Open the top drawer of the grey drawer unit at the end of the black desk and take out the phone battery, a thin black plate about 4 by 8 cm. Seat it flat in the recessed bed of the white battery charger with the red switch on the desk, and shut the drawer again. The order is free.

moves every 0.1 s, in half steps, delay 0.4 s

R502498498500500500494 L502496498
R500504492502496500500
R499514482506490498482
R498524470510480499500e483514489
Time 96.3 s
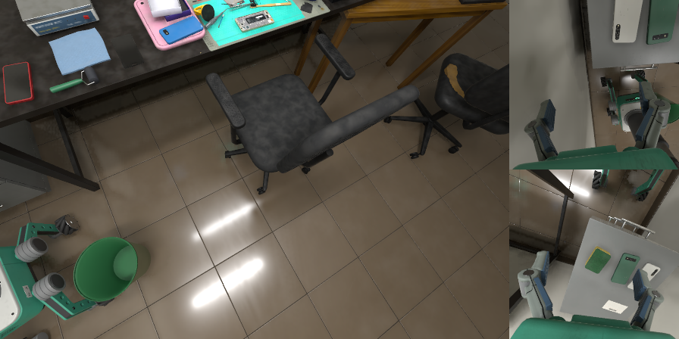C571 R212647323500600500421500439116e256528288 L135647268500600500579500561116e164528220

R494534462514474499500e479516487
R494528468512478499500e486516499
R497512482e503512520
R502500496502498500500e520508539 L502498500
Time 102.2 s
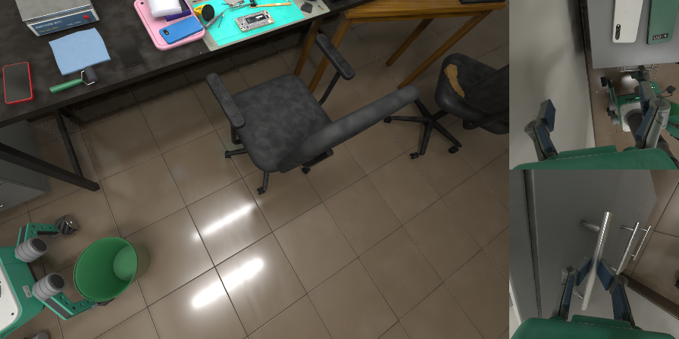C571 R190718279468576556538565434008e244612290 L135647268501600500579500561116e164528220

R551498419e503530476 L596536495500506500500
R551498419e500528470 L596536495500506500491
R551498417e511542475 L599538494500506500500
R549498421e513544475 L593536493
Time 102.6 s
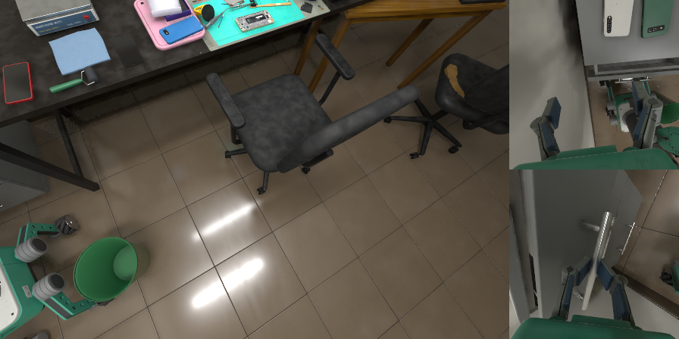C571 R198718264468576556538565434008e245618287 L148653267500600500581500559096e170528223

R533498450e507526482 L560522495500502500500e513514515
Re502508494 Le474510497
Le455506487
Le455506487
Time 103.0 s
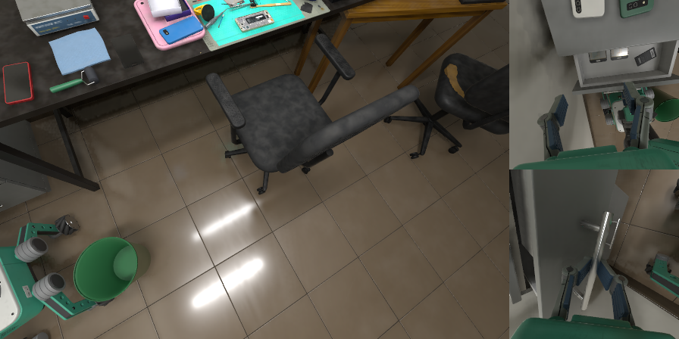C571 R208718247468576556538565434008e246625280 L168661266500600500583500556087e181531230

Le455508487
L502496500e455510485
Le453512485
Le451514483
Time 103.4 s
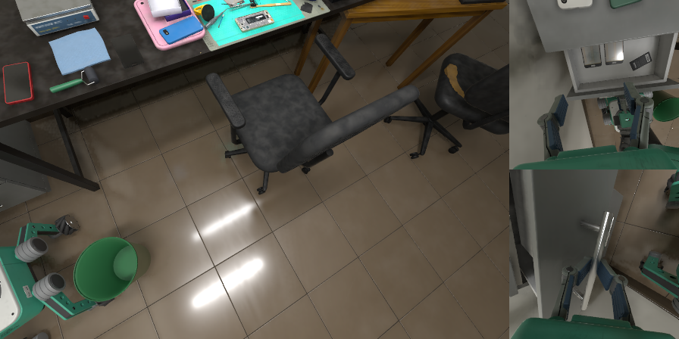C571 R210718245468577556538564433008e247627279 L170662266500600500583500556087e176532228

R502498500 L506498500500502500492e455516485
R517498477e514524495 L538514498e488520507
R533498448e529550486 L574528496502504500484e534520532
R540498438e531556480 L598536496502506502500e567522548
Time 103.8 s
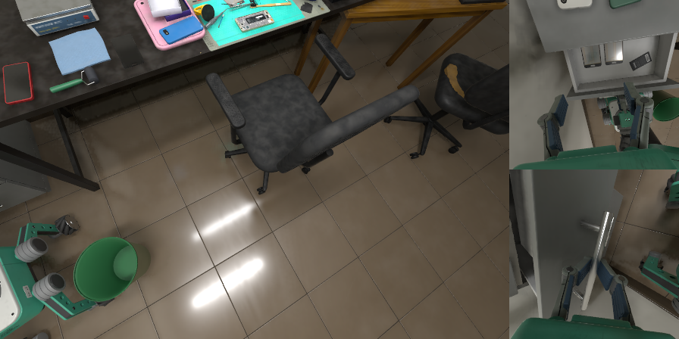C571 R210718245468577556538564433008e247627279 L170662266500600500583500556087e166533225

R531498454e529546484 L597536493500506502500e574524546
R515498479e518526495 L562524495e533522526
R508498492 L524508497e482518503
L504498500500500498500e449518489
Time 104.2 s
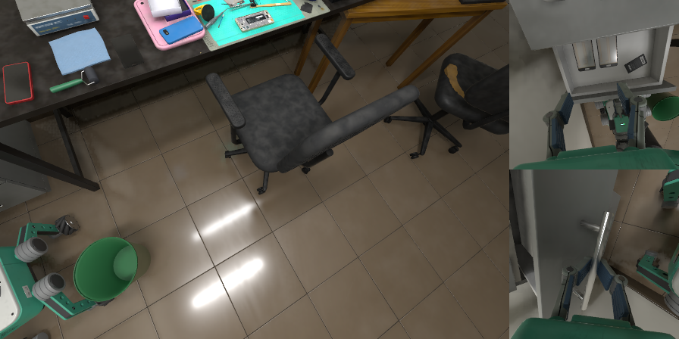C571 R214718237468576556538564434007e251635277 L183668265500600500585500553071e172537230

L500496498e439522487
Le435528484
Le431534482
L514504499500500500492e450538491
